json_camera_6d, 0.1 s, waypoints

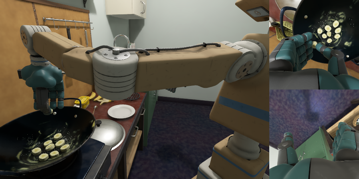R 388 -27 1325, 1 93 37, -86 20 -48, 156, tips 0 -96 181, 43 93 184, 14 93 184, -14 93 184, -43 93 184. L -347 68 592, -13 89 44, 28 45 -85, 10, tips 0 20 179, 43 -16 183, 14 -16 183, -14 -16 183, -43 -16 183. Camera 1317, 0 -93 -37
{"right": {"position": [0.388, -0.027, 1.325], "rotation": [0.516, 0.317, -0.796, -0.856, 0.197, -0.477], "gripper": 0.156, "thumb": [0.000, -0.096, 0.181], "index": [0.043, 0.093, 0.184], "middle": [0.014, 0.093, 0.184], "ring": [-0.014, 0.093, 0.184], "little": [-0.043, 0.093, 0.184]}, "left": {"position": [-0.347, 0.068, 0.592], "rotation": [0.952, -0.015, 0.306, 0.279, 0.455, -0.846], "gripper": 0.010, "thumb": [0.000, 0.020, 0.179], "index": [0.043, -0.016, 0.183], "middle": [0.014, -0.016, 0.183], "ring": [-0.014, -0.016, 0.183], "little": [-0.043, -0.016, 0.183]}}

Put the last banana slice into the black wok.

{"right": {"position": [0.388, -0.027, 1.325], "rotation": [0.516, 0.318, -0.795, -0.856, 0.196, -0.477], "gripper": 0.156, "thumb": [0.000, -0.096, 0.181], "index": [0.043, 0.093, 0.184], "middle": [0.014, 0.093, 0.184], "ring": [-0.014, 0.093, 0.184], "little": [-0.043, 0.093, 0.184]}, "left": {"position": [-0.365, 0.112, 0.574], "rotation": [0.960, -0.017, 0.279, 0.254, 0.468, -0.846], "gripper": 0.000, "thumb": [0.000, 0.015, 0.177], "index": [0.043, -0.014, 0.182], "middle": [0.014, -0.014, 0.182], "ring": [-0.014, -0.014, 0.182], "little": [-0.043, -0.014, 0.182]}}
